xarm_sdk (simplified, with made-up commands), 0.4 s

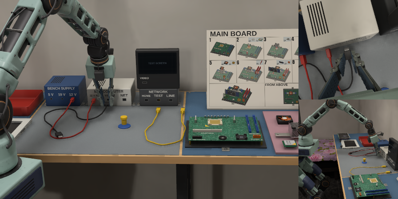R 696 -17 43, 32 7 -94, 24 -97 1, 20. Camera -881 -756 682, 88 32 -35, 33 -94 -4
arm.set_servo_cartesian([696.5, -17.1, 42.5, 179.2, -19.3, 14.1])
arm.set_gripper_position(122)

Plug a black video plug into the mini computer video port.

arm.set_servo_cartesian([703.0, -16.5, 46.7, 179.2, -19.3, 14.1])
arm.set_gripper_position(3)
